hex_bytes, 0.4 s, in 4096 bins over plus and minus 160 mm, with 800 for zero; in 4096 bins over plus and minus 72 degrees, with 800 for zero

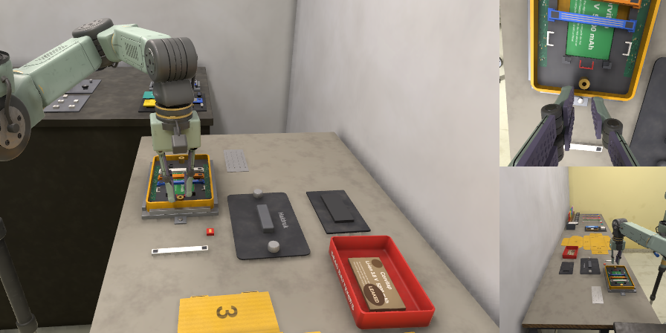R -123 391 634, 0 100 0, 97 0 26, 20. Base. Camera 459, 2 47 88, 100 -3 0

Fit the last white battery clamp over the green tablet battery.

5AB7DD85F800801CA9D52800800800
